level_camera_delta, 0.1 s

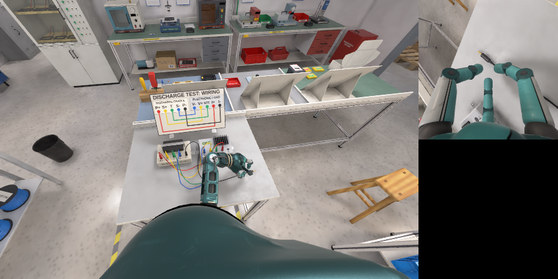R 189 727 361, 53 84 12, -82 55 -17, 25, tips 0 -21 152, 18 11 152, -18 11 152. Base. Camera 791, 0 79 61, 100 0 0

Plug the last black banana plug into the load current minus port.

R503503501500500500500t500500500i501500500m500500500 B500500500
